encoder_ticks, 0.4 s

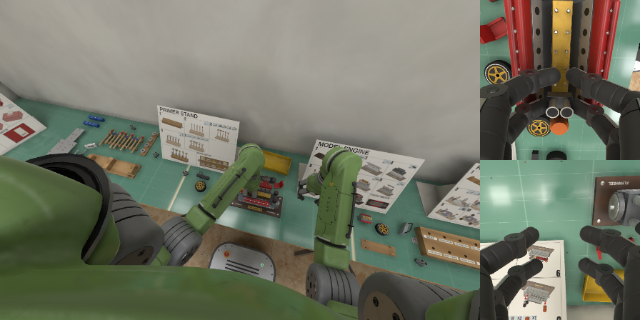R joints -2 -38 73 78 120 147 32, 401 -190 191, 0 0 -100, 0 100 0, 38, tips 18 -27 147, 18 27 146, -18 27 146, -18 -27 147. L joints -24 -38 77 62 47 -123 68, 386 38 139, 0 -8 -100, -100 -1 0, 4, tips 18 13 144, 18 -7 143, -18 -18 146, -18 18 146. Torso joints 823. Base. Camera 97 17 854, 50 13 -85, 26 -97 0
2031,1620,2875,2930,3415,3724,2409,38,18,-27,147,18,27,146,-18,27,146,-18,-27,147,1770,1615,2923,2753,2581,649,2825,4,18,13,144,18,-7,143,-18,-18,146,-18,18,146,823,0,0,2048

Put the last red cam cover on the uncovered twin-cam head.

2031,1620,2875,2930,3415,3724,2409,38,18,-27,147,18,27,146,-18,27,146,-18,-26,147,1770,1615,2921,2754,2580,651,2823,0,18,5,141,18,2,137,-18,3,138,-18,-3,137,823,0,0,2048
